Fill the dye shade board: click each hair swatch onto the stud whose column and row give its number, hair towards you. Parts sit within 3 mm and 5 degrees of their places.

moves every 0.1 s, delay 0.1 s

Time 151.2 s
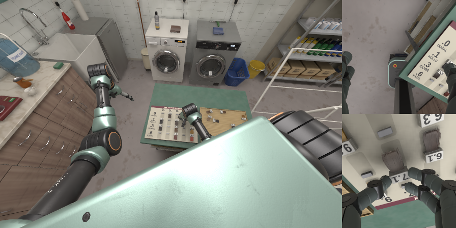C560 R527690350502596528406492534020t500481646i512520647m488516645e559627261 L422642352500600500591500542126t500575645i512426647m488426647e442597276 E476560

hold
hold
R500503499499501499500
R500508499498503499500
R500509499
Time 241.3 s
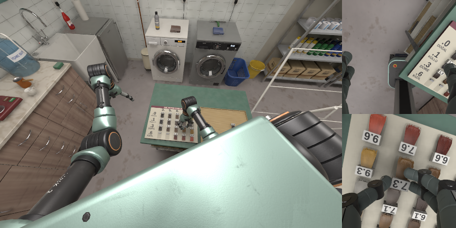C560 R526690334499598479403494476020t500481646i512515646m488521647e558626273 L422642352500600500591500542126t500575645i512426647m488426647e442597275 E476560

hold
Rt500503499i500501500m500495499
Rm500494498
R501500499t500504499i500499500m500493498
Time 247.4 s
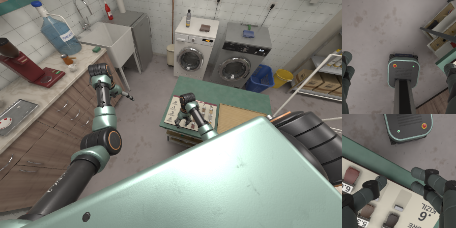C560 R520685334495597475404489474034t500474646i512525647m488525647e555626275 L422643352500600500591500541126t500575645i512426647m488426647e441596275 E476560

hold
hold
hold
hold
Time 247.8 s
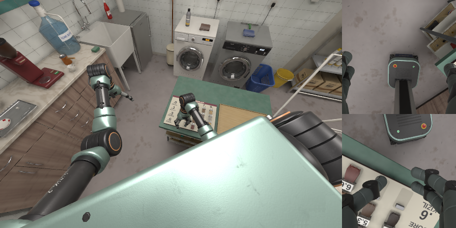C560 R520684334496597475404489474034t500474646i512525647m488525647e556626276 L422642352500600500591500542126t500575645i512426647m488426647e443597276 E476560

hold
hold
R507498502501501500500
R516497504502503499500
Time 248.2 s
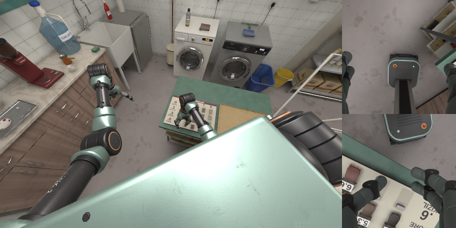C560 R520685333495597475404489474034t500474646i512525647m488525647e556626275 L422643352500600500591500542126t500575645i512426647m488426647e442597275 E476560

R532497509503506498500
R546498515504508497500
R558499519504510497500
R563500520505511497500
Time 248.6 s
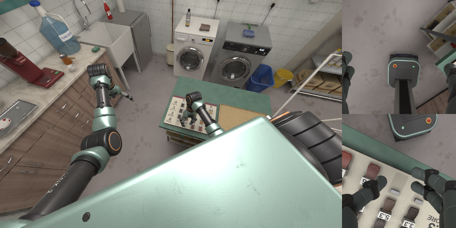C560 R532684339496598479402492481034t500474646i512525647m488525647e567625278 L422642352500600500591500542126t500575645i512426647m488426647e442597276 E476560

R564501517506511496500
R564500514506511496500
R562500511506511497500
R562500509506511498500
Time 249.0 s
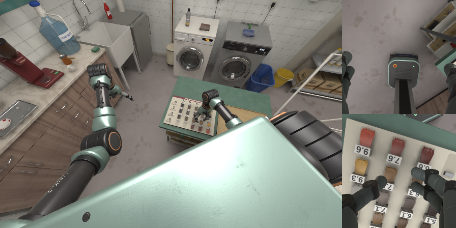C560 R561685347499599488400498498034t500474646i512525647m488525647e595613281 L422642352500600500591500542126t500575645i512426647m488426647e442597275 E476560

R563501507506511498500
R564501506506511498500
R565501504506511498500
R564501501507511498500
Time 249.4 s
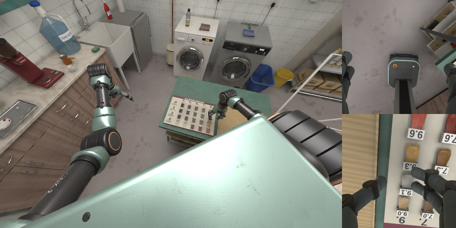C560 R584685351500600495401500512034t500474646i512525647m488525647e608602282 L422642352500600500591500542126t500575645i512426647m488426647e441597275 E476560

R563502498507511498500
R564502496507511498500
R564502494506511499500
R565503491506511499500
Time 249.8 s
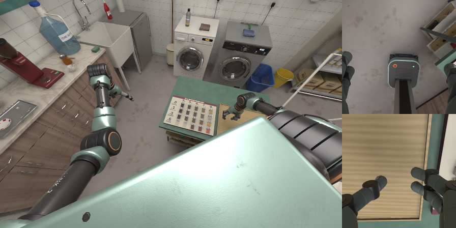C560 R615687351502600505405501530034t500474646i512525647m488525647e622583282 L421642352500600500591500542126t500575645i512426647m488426647e441597275 E476560

R565503489507511499500
R564504487507511499500
R561504486506511500500
R553504485505509500500
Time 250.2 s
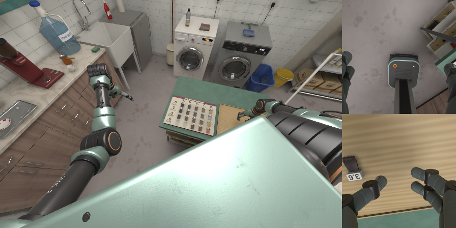C560 R642689347504599513411498545034t500474646i512525647m488525647e624579281 L421642352500600500591500542126t500575645i512426647m488426647e441597275 E476560

R540503487504507500500
R524502491503504499500
R511500495502502499500
hold
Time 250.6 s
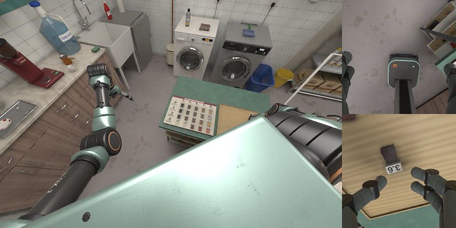C560 R657691344505598518415495552034t500474646i512525647m488525647e623582280 L421642352500600500591500542126t500575645i512426647m488426647e441597276 E476560

hold
hold
hold
hold
hold
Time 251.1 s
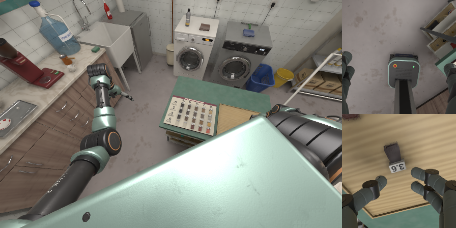C560 R657691344506598518415495552034t500474646i512525647m488525647e623582280 L421642352500600500591500542126t500575645i512426647m488426647e441597275 E476560

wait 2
R500500499500501500500
R500504500
R501508501500501500500
R501510501500501500500
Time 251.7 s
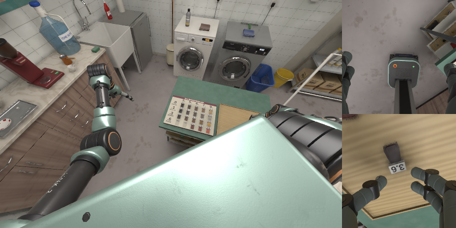C560 R657693344506598518416495553034t500474646i512525647m488525647e621585281 L421642352500600500591500542126t500575645i512426647m488426647e441597276 E476560

R500511500
R499511498
R499508498
R499506498
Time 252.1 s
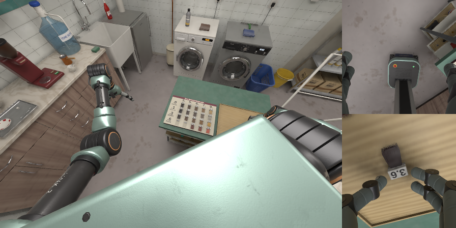C560 R657698344506598518416495554034t500474646i512525647m488525647e616591283 L421642352500600500591500542126t500575645i512426647m488426647e441597275 E476560

hold
hold
hold
Rt500505500i500495500m500495500
Rt500506500
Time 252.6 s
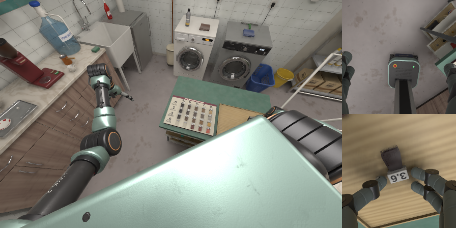C560 R657699345506598518416495554033t500475646i512524647m488524647e615592284 L421642352500600500591500542126t500575645i512426647m488426647e441597275 E476560

Ri500495500m500495500
Rt500503499m500498499
Rt500508497i500494498m500494498
Rt500512496i500490497m500491497
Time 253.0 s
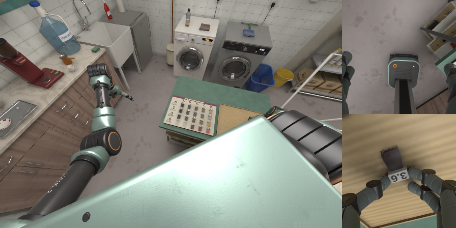C560 R658699345506598518416495554024t500479645i512521647m488520646e615592284 L421642352500600500591500542126t500575645i512426647m488426647e441597275 E476560

R499497498t500512496i500489497
R499488499i500488496m500494498
R499478499t500508498i500489497m500497500
R496475500t500506498i500490497m500500501
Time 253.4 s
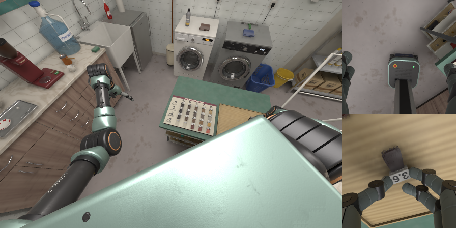C560 R658695345506598518416495554016t500483644i512521647m488511644e619588282 L421642352500600500591500542126t500575645i512426647m488426647e441597275 E476560

R488479502t500504499i500491497m500502501
R472485508t500503499i500492498m500503501
R457490514t500501500i500493498m500504501
R443493518500499501500t500501500i500494498m500504501
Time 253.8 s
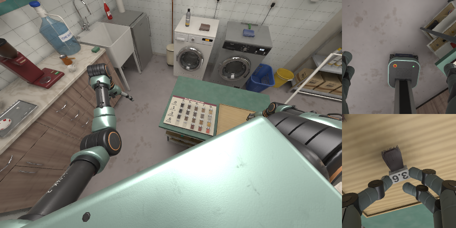C560 R647689348506598518416495554018t500482645i512521647m488513645e624578281 L421642352500600500591500542126t500575645i512426647m488426647e441597276 E476560

R436494519t500501500i500495499
R431494518
R432495515500500500500i500495499
R431496513
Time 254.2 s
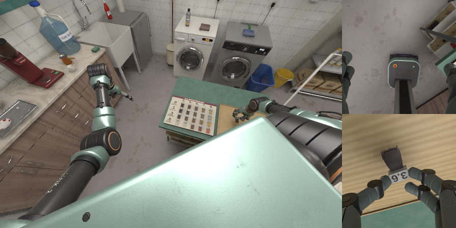C560 R620687356506598518415495553021t500480646i512521647m488516646e622582281 L421642352500600500591500542126t500575645i512426647m488426647e441597275 E476560

R432497511500499501500
R432498508
R432498506
R431498503
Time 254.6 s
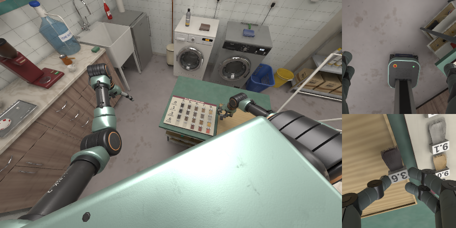C560 R592687360505598518415495552021t500480646i512520647m488516646e612598279 L421642352500600500591500542126t500575645i512426647m488426647e441597275 E476560

R430499501499499500500t500502499
R429500498
R431500497
R429501494t500503499 L500499498
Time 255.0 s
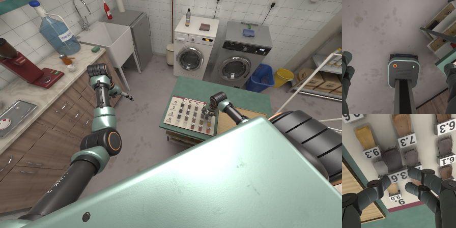C560 R563687360505598517414495552021t500480646i512520647m488516646e591616277 L422642352500600500591500542126t500575645i512426647m488426647e441597275 E476560

R432502491t500504499i500495498
R431502489500499500500t500505499m500499500
R429503487i500494498
R434504486
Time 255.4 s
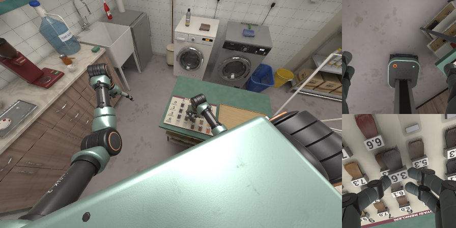C560 R535688356505598517414495551020t500481646i512520647m488516646e565626273 L422642352500600500591500542126t500575645i512426647m488426647e442597275 E476560

R440504485t500504499
R457503488500499500500t500503499i500495499
R473503491m500501500
R487502495t500502499i500496499
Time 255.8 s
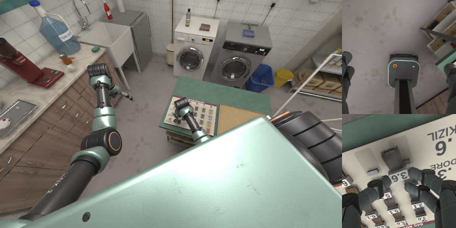C560 R516690351505598517414496550020t500481646i512521647m488515646e547627269 L422643352500600500591500542126t500575645i512426647m488426647e443597275 E476560

hold
hold
Ri500495498
Rt500504499i500494498m500499500
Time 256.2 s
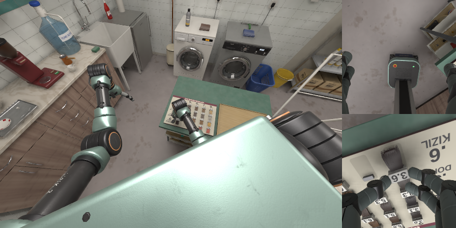C560 R515690351504599517414495550021t500480646i512520647m488516646e545627269 L422642352500600500591500542126t500575645i512426647m488426647e442597275 E476560

hold
R501500499t500505499i500494499
Rm500499500
Ri500494498
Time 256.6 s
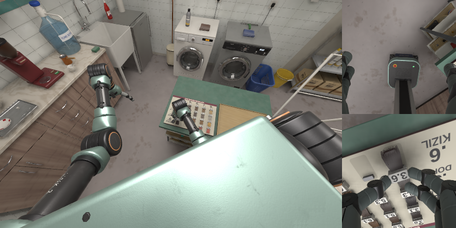C560 R515690351505599517414495550020t500481646i512520647m488515646e546627269 L422642352500600500591500542126t500575645i512426647m488426647e442597275 E476560

Rt500503499i500494498
Rt500502499i500495498m500501500
Ri500496499m500502501
R501500500499501500500t500501499
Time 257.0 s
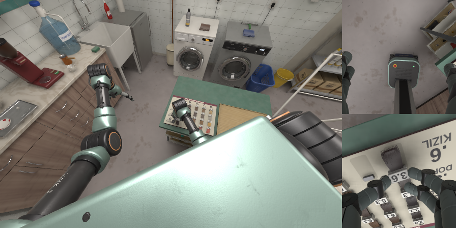C560 R515690351504599517414495550020t500480646i512520647m488515646e546627269 L422642352500600500591500542126t500575645i512426647m488426647e442597275 E476560

R501503502498502501500t500502499
R501505504497503502500t500503499i500495499
R501506503498503502500t500505499m500499500
R501506502i500494498m500498499
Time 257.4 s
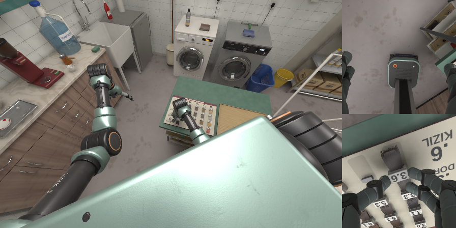C560 R515692352503599513416496554021t500480646i512520647m488516646e547626272 L422642352500600500591500542126t500575645i512426647m488426647e442597275 E476560

R501506500
R500506498m500499499
R500505498t500503499i500495499m500501500
R500504498
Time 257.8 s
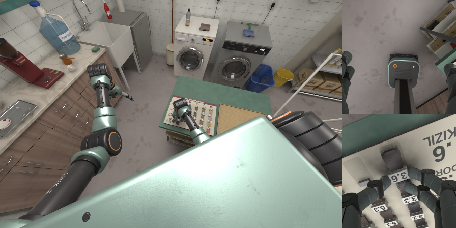C560 R515695353503599513416495554020t500481646i512520647m488515645e547626273 L422642352500600500591500542126t500575645i512426647m488426647e442597275 E476560

R500501499t500502499
hold
hold
Rt500501499i500498499
R500498499t500501500i500501500
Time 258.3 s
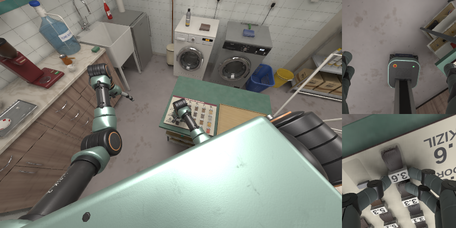C560 R515696353503599513416495554021t500480645i512520647m488516646e547626273 L422642352500600500591500542126t500575645i512426647m488426647e442597275 E476560

R500497499t500499500i500502500m500502500
R500496499t500497500i500503500m500503500
R500494499t500496500i500504500m500505500
R500492499t500495500i500504500m500506500
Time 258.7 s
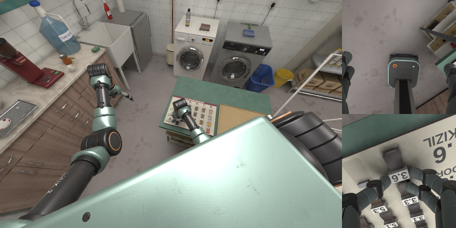C560 R515695353503599513416495554025t500478645i512523647m488518646e547626273 L422642352500600500591500542126t500575645i512426647m488426647e442597275 E476560

R498490500500500501500t500496500i500502500m500506501
R495490501
R491492504500500502500
R487496505500500503500m500502500
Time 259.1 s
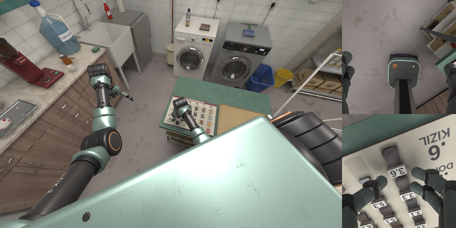C560 R514692353502599513416494554033t500474645i512526647m488524646e546626274 L422642352500600500591500542126t500575645i512426647m488426647e442597275 E476560

R487500505
R490503503501500502500
R496507501
R500509499
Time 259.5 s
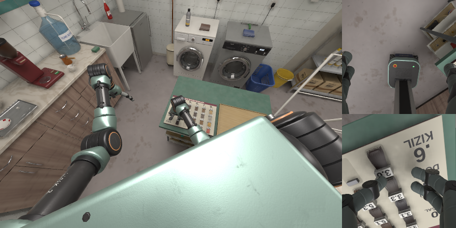C560 R509692355498599514416491554034t500474645i512526647m488525646e544626275 L422643352500600500591500542126t500575645i512426647m488426647e442597275 E476560

R502509498
R502511498
R502511499
Rt500497502
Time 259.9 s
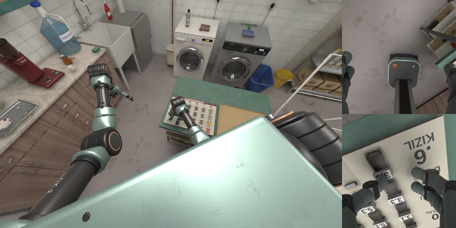C560 R509694356499599514416492554032t500476644i512526647m488525646e543626277 L422642352500600500591500542126t500575645i512426647m488426647e442597277 E476560

hold
Rt500496503
R501508500t500495503
R501503499t500495503
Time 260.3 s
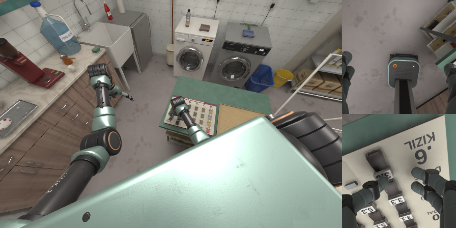C560 R510694356499599513416492554032t500476644i512526647m488525646e544625278 L422643352500600500591500542126t500575645i512426647m488426647e442597277 E476560

R502497500t500495503
R506492501501502501500t500495503
R513488503500506501500
R528488507499515503500t500501499
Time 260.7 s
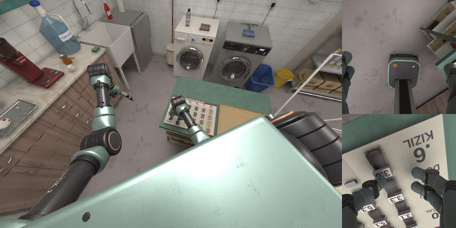C560 R511691356499599513417492556037t500471647i512526647m488525646e546626275 L422643352500600500591500542126t500575645i512426647m488426647e442597275 E476560

R544492511498523504500
R559494515497531505500t500503498
R567495516496535505500
R569496514496537504500
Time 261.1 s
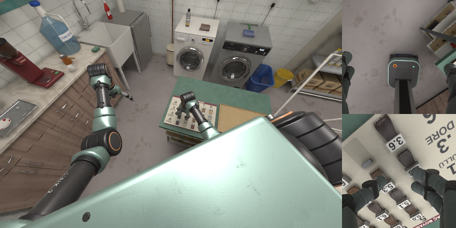C560 R530688362498599510443490581035t500473646i512526647m488525646e565624283 L422642352500600500591500542126t500575645i512426647m488426647e442597276 E476560

R568496510495538504500
R567496505495539504500
R565496500495538503500
R564497496495538502500
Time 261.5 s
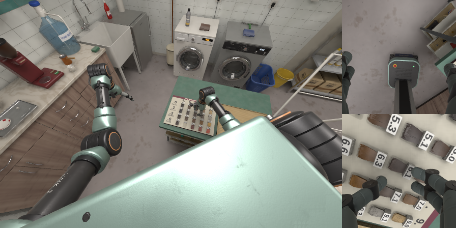C560 R554688365496600505486494599034t500474645i512526647m488525646e582617287 L422642352500600500591500542126t500575645i512426647m488426647e442597275 E476560

R562497493495538502500
R559498490495538501500
R558498486495538501500
R558499482495538500500
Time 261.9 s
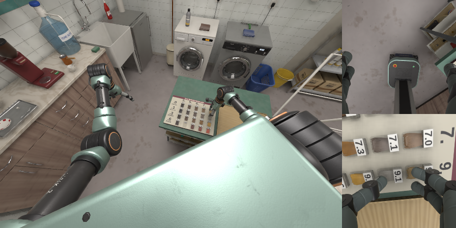C560 R580687363495600500540502592034t500474645i512526647m488525646e600607288 L422642352500600500591500542126t500575645i512426647m488426647e442597275 E476560

R557499478495537500500
R556499474494538499500
R554499471494537499500
R553500466494538498500
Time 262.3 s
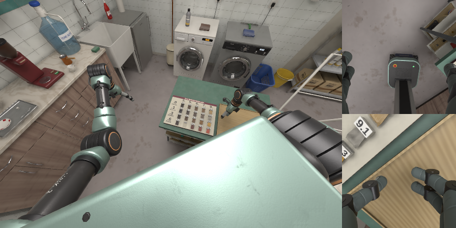C560 R607687354494600494586508551034t500474645i512526647m488525646e615591285 L422642352500600500591500542126t500575645i512426647m488426647e441597275 E476560

R552500463494538498500
R550500459494537497500
R549501456494537497500
R548502451494537496500
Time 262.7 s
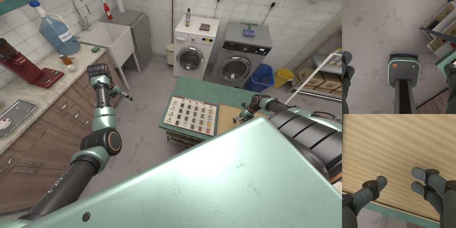C560 R629688339493599489600507499034t500474645i512526647m488525646e623580282 L422642352500600500591500542126t500575645i512426647m488426647e441597275 E476560

R547502447493538496500
R543502447494535496500
R538503450494532496500
R527503461495523496500
